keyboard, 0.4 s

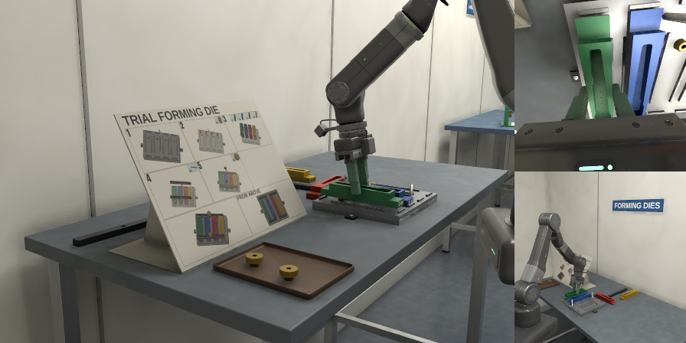R 239 294 1206, 15 98 -11, 60 -1 80, 36. Base. Camera 358, 0 21 98, 100 0 0

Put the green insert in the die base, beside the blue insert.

> a1 f10 w1 x36
